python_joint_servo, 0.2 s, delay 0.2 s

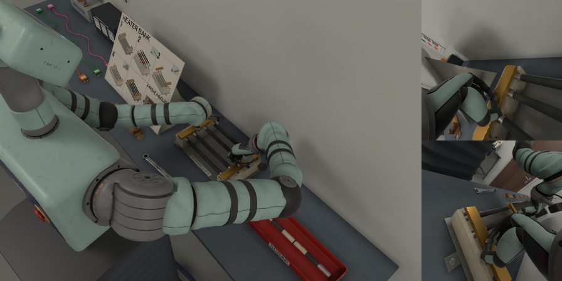R joints 58 43 -75 72 132 -67 -64, 454 -137 59, 0 -1 -100, -26 97 -1, 5, tips 15 25 90, 16 48 91, 5 36 62. L joints 38 5 -41 75 41 -134 147, 483 88 59, 0 0 -100, -56 -83 0, 2, tips 15 -28 89, 16 -49 91, 6 -36 59. Torso joints 392. Base. Camera -108 -540 1011, 46 44 -77, 67 -74 -1
right.servo_j([1.004, 0.744, -1.311, 1.256, 2.311, -1.171, -1.109])
right.gripper.move(0.005)
right.move_thumb(0.015, 0.025, 0.090)
right.move_index(0.016, 0.048, 0.091)
right.move_middle(0.005, 0.036, 0.062)
left.servo_j([0.660, 0.082, -0.718, 1.313, 0.709, -2.332, 2.566])
left.gripper.move(0.002)
left.move_thumb(0.015, -0.028, 0.089)
left.move_index(0.016, -0.049, 0.091)
left.move_middle(0.006, -0.036, 0.059)
torso.move(0.392)
base.move(0.000, 0.000, 0.000)

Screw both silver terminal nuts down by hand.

right.servo_j([1.040, 0.896, -1.475, 1.540, 1.920, -0.630, -0.551])
right.gripper.move(0.000)
right.move_thumb(0.016, 0.032, 0.087)
right.move_index(0.017, 0.041, 0.088)
right.move_middle(0.005, 0.036, 0.058)
left.servo_j([0.688, 0.339, -0.935, 1.543, 0.737, -1.969, 2.152])
left.gripper.move(0.000)
left.move_thumb(0.015, -0.029, 0.089)
left.move_index(0.016, -0.045, 0.090)
left.move_middle(0.006, -0.036, 0.056)
